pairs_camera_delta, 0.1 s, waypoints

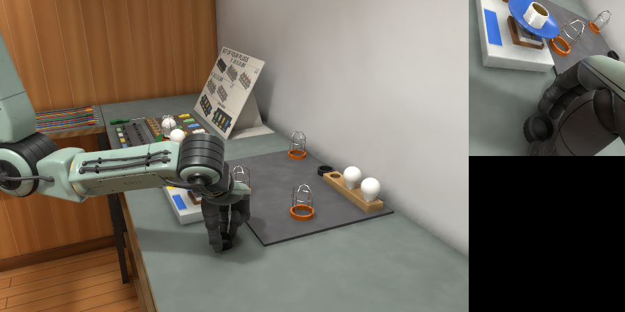R -24 168 849, 3 92 39, 32 -38 87, 44, tips 19 25 149, 30 88 150, 8 88 150, -13 49 80. Base. Camera 512, -3 -92 -39

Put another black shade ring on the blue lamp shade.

position x=+0 y=+5 z=+2 grip=-20 thumb thumb_x=+0 thumb_y=+6 thumb_z=+0 index index_x=+0 index_y=-5 index_z=+0 middle middle_x=+0 middle_y=-4 middle_z=+0 ring ring_x=+0 ring_y=+0 ring_z=+0 | base forward=+0 left=+0 turn_left=+0.0
